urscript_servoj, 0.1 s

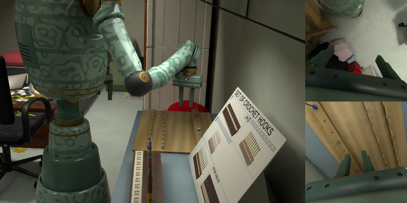R joints 1 37 2 115 93 -140 33, 334 -380 130, -1 1 -100, -57 82 1, 30. L joints -7 3 -8 110 46 -125 53, 300 211 20, 0 0 -100, 0 100 0, 110. Torso joints 437. Base. Camera -597 -1326 566, 59 74 -31, 78 -62 2
servoj([0.0122, 0.6372, 0.0410, 2.0059, 1.6315, -2.4475, 0.5785]) # right
rq_move(186) # right
servoj([-0.1170, 0.0588, -0.1472, 1.9275, 0.7943, -2.1774, 0.9237]) # left
rq_move(0) # left
set_torso([0.437])
set_base([0.000, 0.000, 0.0000])

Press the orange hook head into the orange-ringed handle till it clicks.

servoj([0.2438, 0.5419, -0.1305, 1.8453, 1.5610, -2.4708, 0.6380]) # right
servoj([-0.1169, 0.0599, -0.1470, 1.9255, 0.7949, -2.1749, 0.9224]) # left
set_base([0.000, 0.000, 0.0002])
